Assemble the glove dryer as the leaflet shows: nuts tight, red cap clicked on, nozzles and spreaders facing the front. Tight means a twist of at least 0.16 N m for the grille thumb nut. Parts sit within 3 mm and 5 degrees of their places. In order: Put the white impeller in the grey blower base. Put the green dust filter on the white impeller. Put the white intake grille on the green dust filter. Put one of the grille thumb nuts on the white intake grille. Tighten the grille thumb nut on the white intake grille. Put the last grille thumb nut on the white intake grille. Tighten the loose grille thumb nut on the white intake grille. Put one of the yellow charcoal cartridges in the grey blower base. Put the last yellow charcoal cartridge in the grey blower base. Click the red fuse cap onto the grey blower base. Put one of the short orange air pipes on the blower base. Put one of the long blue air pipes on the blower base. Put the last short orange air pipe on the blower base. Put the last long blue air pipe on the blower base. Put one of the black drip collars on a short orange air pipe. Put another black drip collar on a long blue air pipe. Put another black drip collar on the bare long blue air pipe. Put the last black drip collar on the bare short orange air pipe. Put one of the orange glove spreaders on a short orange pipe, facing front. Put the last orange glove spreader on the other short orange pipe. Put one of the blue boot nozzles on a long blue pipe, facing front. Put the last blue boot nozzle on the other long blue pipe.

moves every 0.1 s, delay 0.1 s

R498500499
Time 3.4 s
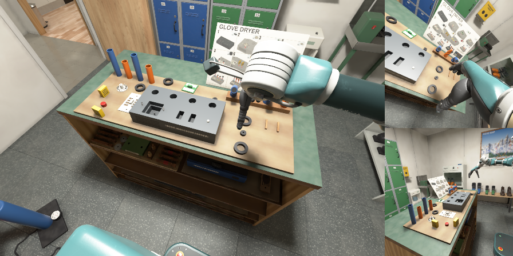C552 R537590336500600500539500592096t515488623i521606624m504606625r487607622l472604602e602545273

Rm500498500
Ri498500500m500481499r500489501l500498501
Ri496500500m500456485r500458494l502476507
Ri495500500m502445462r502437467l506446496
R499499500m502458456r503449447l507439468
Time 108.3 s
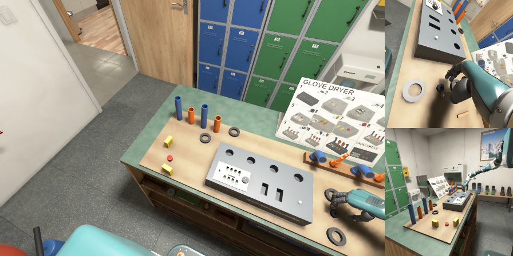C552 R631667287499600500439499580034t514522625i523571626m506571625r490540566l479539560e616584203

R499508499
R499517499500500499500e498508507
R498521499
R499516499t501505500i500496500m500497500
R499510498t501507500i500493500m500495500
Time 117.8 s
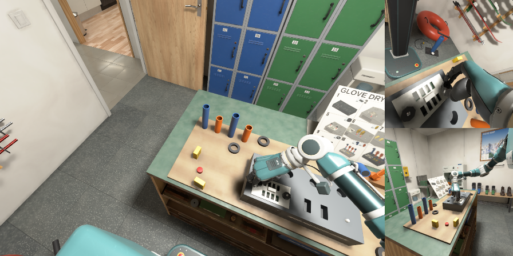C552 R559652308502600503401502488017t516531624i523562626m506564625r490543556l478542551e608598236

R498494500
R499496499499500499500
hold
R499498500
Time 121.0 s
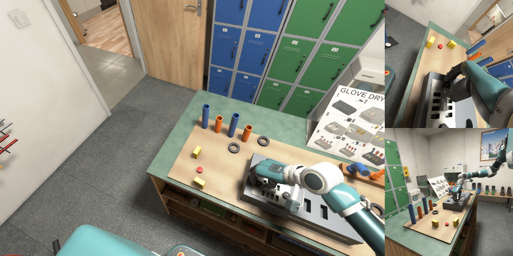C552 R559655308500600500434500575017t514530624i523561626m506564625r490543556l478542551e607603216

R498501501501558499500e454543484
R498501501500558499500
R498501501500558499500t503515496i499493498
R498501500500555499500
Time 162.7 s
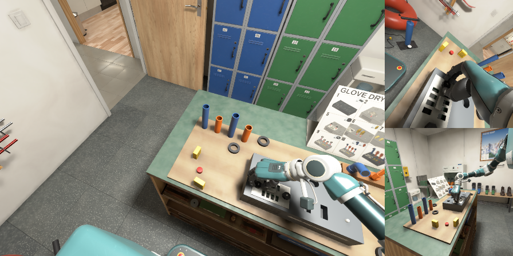C552 R560657308499600499409500541016t514532624i524564625m506562625r490541557l478542551e611597224

R498500499500530500500
R498500499500531500500
R498500499501531499500
R498500499500531499500
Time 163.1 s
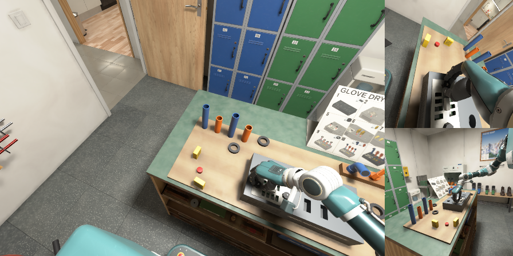C552 R560657308499600500434500575016t514532624i524564625m506562625r490543556l478542551e612597217

R498500499500531500500
R498500500500531500500
R498500499500531499500
R498500499500531499500
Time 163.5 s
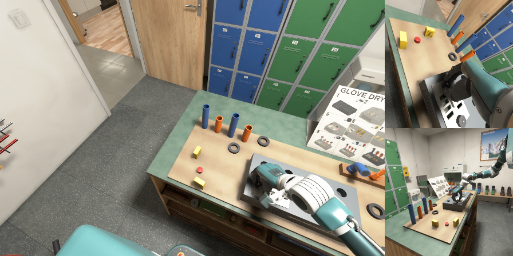C552 R560657308499600500477500597016t514532624i524564625m506562625r490543556l478542551e608602212

R499500499500531499500
R499500499500531499500
R499500499500531499500t508529488m499485493
R499500499500531499500
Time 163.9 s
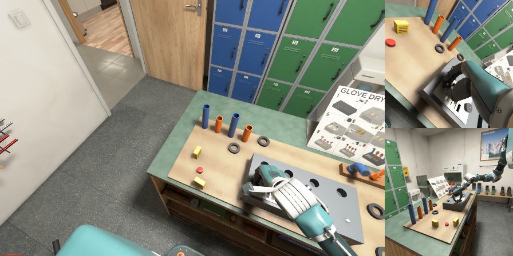C552 R560657307499600501520500598015t511532624i524563625m506563625r490543556l478542551e600612211

R500500499500531499500
R499500499499531499500e472522513
R500500499499528499500t511528488i497486495m500484493
R500500499500521499500
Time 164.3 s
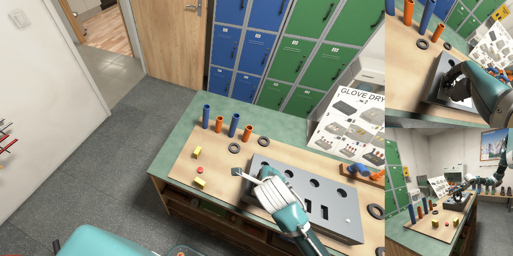C552 R560657307499600501559500581015t510533623i524563625m505563625r490543556l478542551e589622214

R500500498500514499500t513528488
R499500499500498500500
Rt514528488m500484492
hold
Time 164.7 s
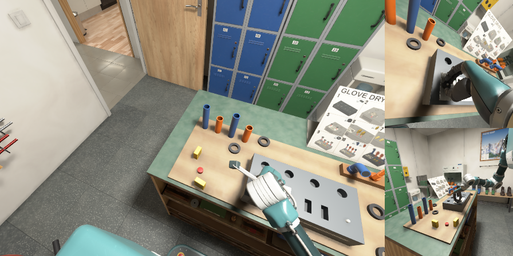C552 R560657307500600501569500573015t510533623i523563625m505563625r490543556l478542551e584626216

hold
Rt514529488
Rt511522492i498489497m499488495
R499499499t504508498i499496499m500496498
Rt500499500i500501500m500501500
R499498499t500499500m500501500
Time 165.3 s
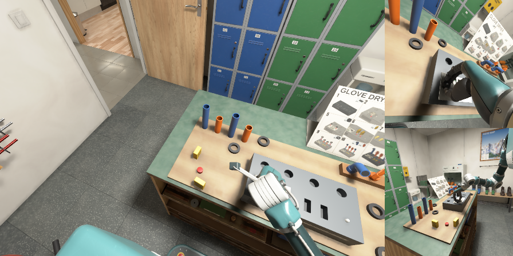C552 R560657307500600501565500576016t511532624i524564625m506564625r490543556l478542551e584625216

R499498499500500500500t500498500i500502500m500501500
R498497500t500498500i500502500m500502500
R498495500t501493500i500505500m500505500r500499501l500499501
R497486500t502492500i500507500m500506500r500499502l500500503
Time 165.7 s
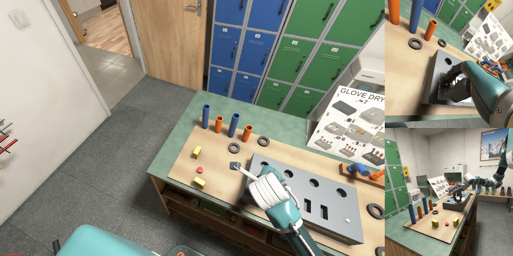C552 R560656307499600501565500576022t511529624i524566625m506566626r490543556l478542551e584625216

R493477500t503497500i500503500m500502500r500498506l500499504
R474481503500498500500t503498500i500501500m500501499r500499504l501498506
R454492507500497500500i500499500e478511525
R440505509500496500500i500499500m500501500r500498503l500500502e470514526
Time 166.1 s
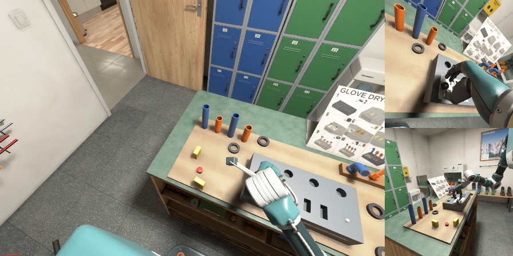C552 R553649308499600501564500577031t514524624i524571625m506570625r490541561l478540557e582626220

R438511509500496499500r500498503l500500502
R438516508499495500500r500499503
R438515508500495500500
R440515508500496500500r500501501e463507519
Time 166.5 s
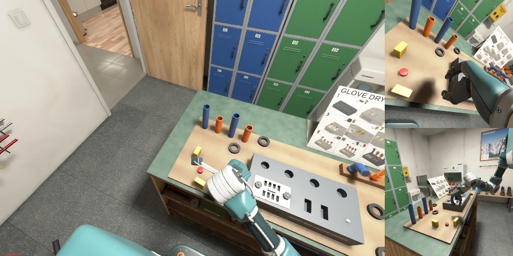C552 R533653311500600501560500580032t514523624i524570625m506571625r490539564l478540559e569632230

R443514507500496500500r500501501e466505518
R457510506500497500500r500501501l501499500
R471507504500498501500
R485503502r500500501
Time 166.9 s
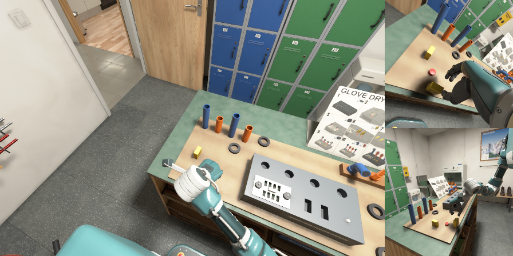C552 R510658314500600500556500583032t514523624i524570625m506571625r490540565l478539559e555634237

R492502500500499500500
hold
hold
hold
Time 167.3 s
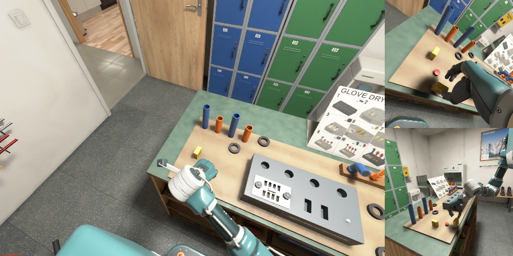C552 R507659315500600500555500584032t514523624i524570625m506571625r490540566l479539559e552634238

R499500499
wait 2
R499509499
R500517498
R500520497500499500500
R500516497t501502500i500498500m500497500
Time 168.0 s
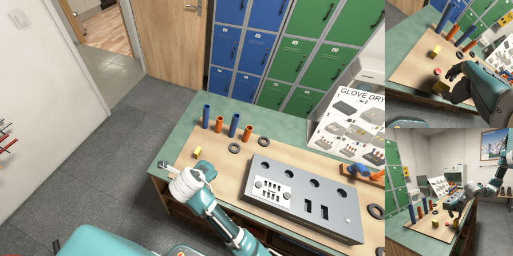C552 R507663315500600500555500584032t514523624i524570625m506571625r490540566l479539559e552635236

R500511498t501504500i500496500m500495500
R500506499i500496500m500495500
Rt500503500i500496500m500495500
R499501499t500503500i500496500m500495500
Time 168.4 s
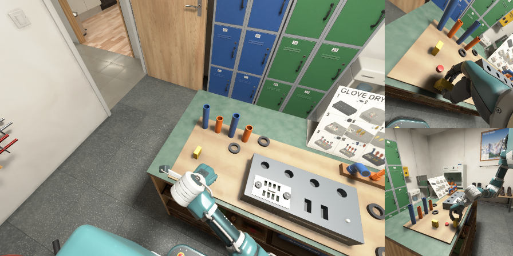C552 R507667314500600500554500584025t515526624i524567625m506566625r490540566l479539559e553635234

Ri500495500m500495500
Rt500503501i500495500m500495500
Rt500503500i500495500m500499500
Rt499500500i500499500m500499499
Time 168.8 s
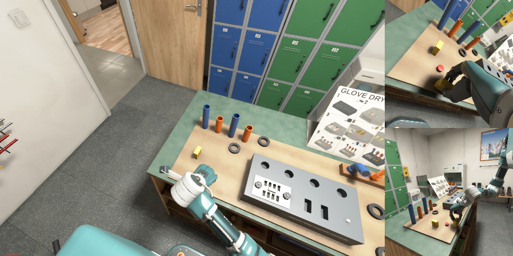C552 R507668314500600500554500584018t515528624i524562625m507561626r490540566l479539559e553635234

Rt500508498i499497499m500496498r500500499
Rt501515496i499494498m499492497r500500497l500500498
R499498500t502521494i498491497m499490496l501500497
R499487500t502519494r500500497
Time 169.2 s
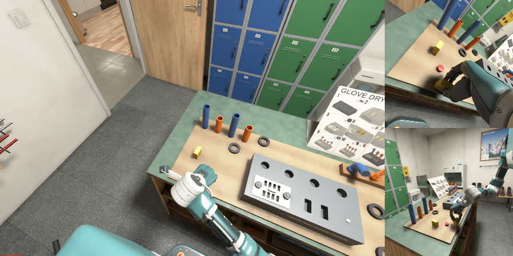C552 R507668314500600500554500584016t515529624i524561625m507560625r490540565l479539559e553635234

R499474500t502520493i498489496m500489495r500500497l501501497e502497509
R503460498500498500500m500489496r500500497e506496512
R510452496500494500500r500500497l500500498e513495510
R526454492501488501500r500501497l500500498e531493500
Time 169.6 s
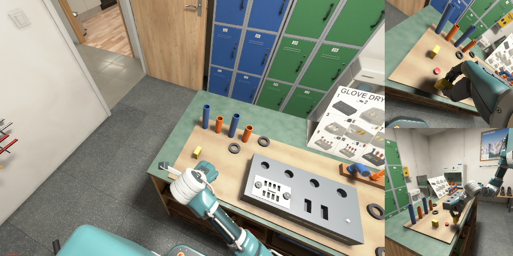C552 R507661314500600501554500584014t515531624i523560625m507560625r490540562l479539556e554634237

R540463488502482502500e552489487
R553477484503476503500r500501498l500501498e570482470
R558487483503473503500e579471456
R560493482503472503500r500501498e582457447
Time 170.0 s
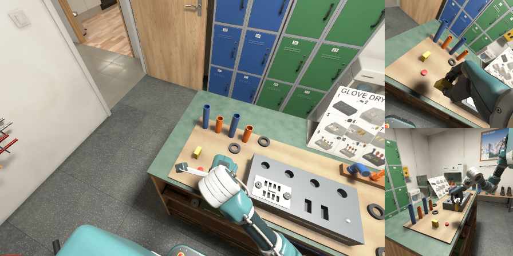C552 R523644310497600503532498595014t515530624i523560625m507560626r490541558l479540553e573630232

R559494482503472503500
R558495482503472504500i499490497l500501499
R558494483503472504500r499501499
R555494484503474504500
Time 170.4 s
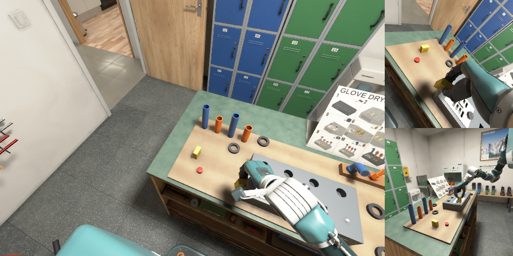C552 R546642303491600504493495600014t515530624i524560625m507560626r490541557l478541552e603609212

R551495487503477503500
R547496488503479503500
R546496488502480503500
R546496488502480503500
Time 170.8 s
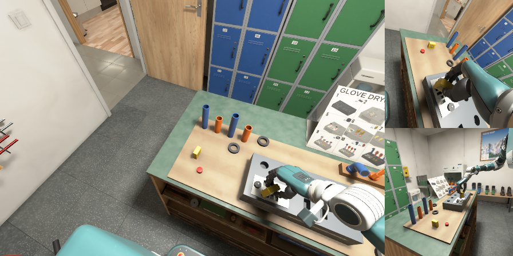C552 R567640298486599504460490591014t515530624i524560626m507560626r490542556l478541551e617582199

R549496487502478503500
R553495486503475503500
R556494485504473504500
R557494484504472504500
